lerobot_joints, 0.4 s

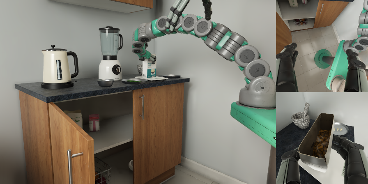R joints 20 19 8 12 106 -26 9, 541 -845 518, -35 -82 -46, -92 39 0, 44, tips 0 -29 144, 12 34 146, -12 30 147. L joints -15 -1 15 23 5 28 41, 435 44 681, 0 -59 -80, -89 -36 27, 126, tips 0 75 145, 12 -74 147, -12 -74 147. Camera 586 780 578, 2 -98 -18, -100 -2 0
{"right_j1.pos": 19.6, "right_j2.pos": 18.5, "right_j3.pos": 8.1, "right_j4.pos": 12.0, "right_j5.pos": 105.6, "right_j6.pos": -25.5, "right_j7.pos": 9.4, "right_grip.pos": 35, "right_thumb_x.pos": 0.0, "right_thumb_y.pos": -29.0, "right_thumb_z.pos": 144.2, "right_index_x.pos": 11.5, "right_index_y.pos": 33.6, "right_index_z.pos": 146.2, "right_middle_x.pos": -11.5, "right_middle_y.pos": 30.1, "right_middle_z.pos": 146.7, "left_j1.pos": -15.4, "left_j2.pos": -1.3, "left_j3.pos": 15.2, "left_j4.pos": 22.7, "left_j5.pos": 4.8, "left_j6.pos": 27.8, "left_j7.pos": 41.4, "left_grip.pos": 100, "left_thumb_x.pos": 0.0, "left_thumb_y.pos": 75.1, "left_thumb_z.pos": 145.4, "left_index_x.pos": 11.5, "left_index_y.pos": -74.1, "left_index_z.pos": 146.5, "left_middle_x.pos": -11.5, "left_middle_y.pos": -74.1, "left_middle_z.pos": 146.5}

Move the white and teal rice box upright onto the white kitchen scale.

{"right_j1.pos": 19.6, "right_j2.pos": 18.5, "right_j3.pos": 8.1, "right_j4.pos": 12.0, "right_j5.pos": 105.6, "right_j6.pos": -25.5, "right_j7.pos": 9.5, "right_grip.pos": 33, "right_thumb_x.pos": 0.0, "right_thumb_y.pos": -30.0, "right_thumb_z.pos": 144.2, "right_index_x.pos": 11.5, "right_index_y.pos": 33.7, "right_index_z.pos": 146.2, "right_middle_x.pos": -11.5, "right_middle_y.pos": 30.1, "right_middle_z.pos": 146.7, "left_j1.pos": -15.3, "left_j2.pos": 0.0, "left_j3.pos": 15.0, "left_j4.pos": 22.1, "left_j5.pos": 3.9, "left_j6.pos": 27.4, "left_j7.pos": 39.8, "left_grip.pos": 87, "left_thumb_x.pos": 0.0, "left_thumb_y.pos": 63.0, "left_thumb_z.pos": 145.5, "left_index_x.pos": 11.5, "left_index_y.pos": -61.8, "left_index_z.pos": 146.7, "left_middle_x.pos": -11.5, "left_middle_y.pos": -61.8, "left_middle_z.pos": 146.7}
